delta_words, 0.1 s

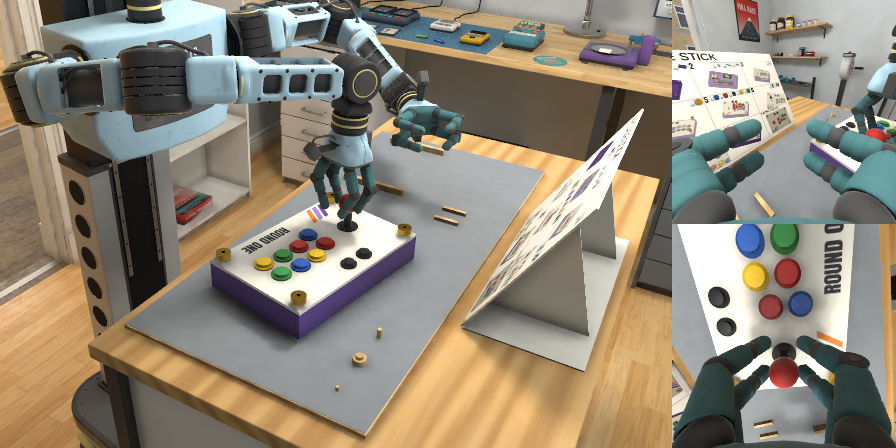R 27 562 999, -6 100 -6, -70 1 72, 25, tips 18 -21 131, 19 21 131, -19 22 131, -19 -23 131. L 203 501 1135, 21 7 -97, -98 0 -21, 39, tips 18 28 112, 19 -28 112, -19 -27 112, -19 27 112. Base. Camera 679, 2 52 86, 100 -3 0

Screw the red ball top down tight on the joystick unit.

R left 5 away 10 cw 34 open 1t500500500i500500500m500490497r500510497 L close 1t500500500i500500500m500499500r500500500
